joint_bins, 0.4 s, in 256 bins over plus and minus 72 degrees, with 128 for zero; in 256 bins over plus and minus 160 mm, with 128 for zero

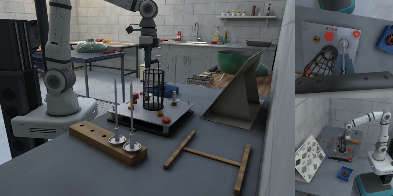R joints 2 2 108 0 70 9, 472 -14 195, -1 0 -100, 19 98 0, 5. Torso joints 377. Base. Camera 565 -950 356, -9 94 -31, 99 10 1

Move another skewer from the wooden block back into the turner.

128 128 128 128 128 128 50 128 128 128 128
